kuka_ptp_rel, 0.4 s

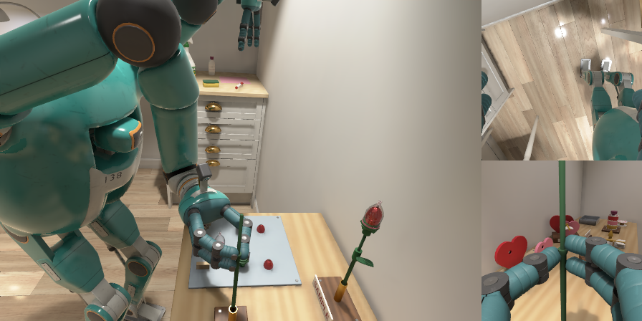R joints 141 23 -140 122 64 -110 -102, 514 -224 180, 73 -69 -1, -69 -72 6, 3, tips 0 -9 145, 12 10 146, -12 11 147. L joints 150 2 83 100 -128 -114 7, 363 354 407, 0 0 -100, 0 -100 0, 126, tips 0 75 145, 12 -74 147, -12 -74 147. Torso joints 418. Base. Camera 570 -473 477, -20 85 -49, 96 27 7

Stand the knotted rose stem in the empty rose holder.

R: PTP_REL {A1 -1.51, A2 -0.38, A3 -0.30, A4 -0.71, A5 -0.53, A6 0.08, A7 1.30}
R: GRIP(0.0)
